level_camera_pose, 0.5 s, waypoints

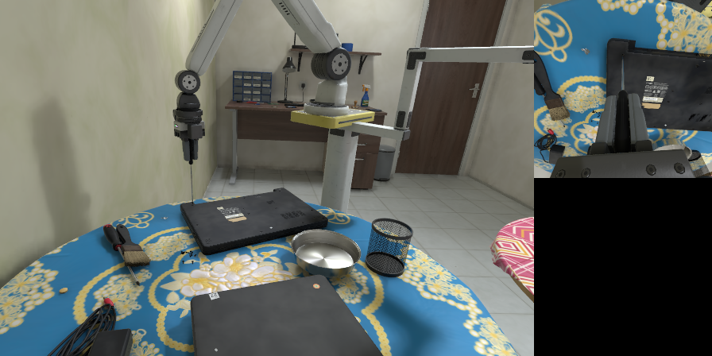R -195 229 778, 0 100 0, 77 0 64, 11. Camera 401, 1 34 94, 100 -4 0
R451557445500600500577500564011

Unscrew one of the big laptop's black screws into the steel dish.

R451557445500600500596500472000
